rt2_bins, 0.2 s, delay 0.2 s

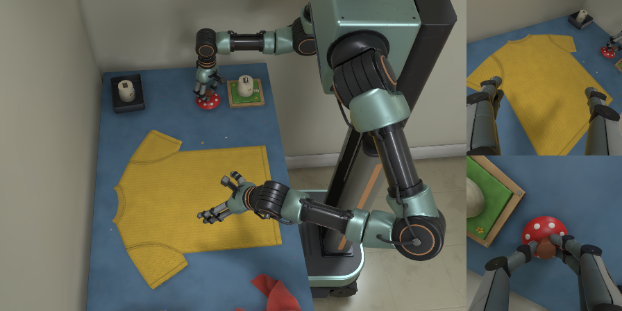R 404 -263 38, 0 0 -100, 67 74 0, 18, tips 0 -18 145, 12 16 146, -12 18 146. L 360 242 187, 54 -45 -71, -54 -83 12, 126, tips 0 75 145, 12 -74 147, -12 -74 147. Base. Camera 348 899 1321, -2 -57 -82, -100 1 1

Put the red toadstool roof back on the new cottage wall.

0 127 128 151 128 128 186 250 128 128 128 128 128 128 128 128 128 128 128 128 128 128 128 0 128 128 128 128 128 128 128 128 128 128 128 128
